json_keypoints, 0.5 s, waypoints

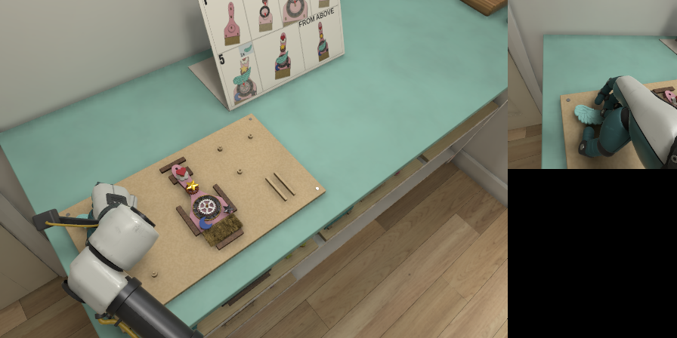R 723 -144 11, 33 32 -89, 71 -70 1, 26, tips 16 18 106, 16 75 108, 6 43 74, -9 40 66, -21 39 60. Base. Camera 343 -71 670, 29 -48 -83, -76 -64 10
{"arm": {"points": [684.3, -182.5, 117.9, 706.9, -128.0, 10.9, 739.7, -160.0, 11.3], "thumb": [16.1, 18.4, 106.5], "index": [16.2, 75.0, 107.8], "middle": [6.1, 43.5, 74.0], "ring": [-9.5, 40.0, 65.8], "little": [-20.9, 39.4, 59.6]}, "base": [0.0, 0.0, 0.000]}

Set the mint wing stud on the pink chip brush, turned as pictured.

{"arm": {"points": [684.6, -182.5, 118.0, 714.1, -134.7, 11.2, 733.2, -153.4, 11.4], "thumb": [17.1, 30.4, 106.5], "index": [18.9, 59.6, 107.9], "middle": [6.5, 44.0, 74.0], "ring": [-9.5, 40.1, 65.9], "little": [-21.6, 39.5, 58.9]}}
